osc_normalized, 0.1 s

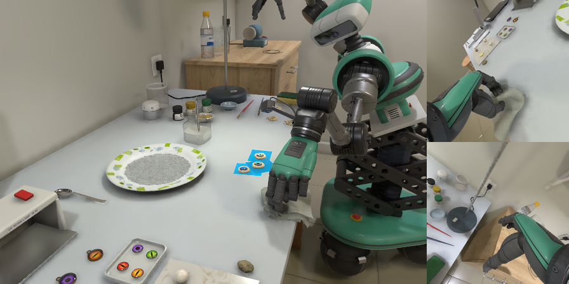R 521 27 323, 0 0 -100, 100 0 0, 96, tips 15 -12 123, 21 106 124, 4 106 125, -13 107 122, -28 104 102. L 295 849 17, 1 1 -100, -24 -97 -1, 18, tips 15 -31 123, 23 -65 125, 6 -64 125, -10 -41 60, -21 -40 54. Camera 210 1420 414, 35 -84 -42, -93 -37 -3

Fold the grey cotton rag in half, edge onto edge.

[0.000, 0.000, 0.000, 0.000, 0.000, 0.000, -1.00, 0.000, 0.000, 0.000, 0.000, 0.000, 0.000, 0.000, 0.000, 0.000, 0.000, 0.000, 0.000, 0.000, 0.000, 0.000, 0.002, 0.001, 0.008, 0.000, 0.000, 0.000, 0.60, 0.000, 0.014, 0.004, 0.000, -0.008, 0.004, 0.000, -0.006, 0.003, 0.001, -0.005, 0.009, 0.000, 0.000, 0.000]
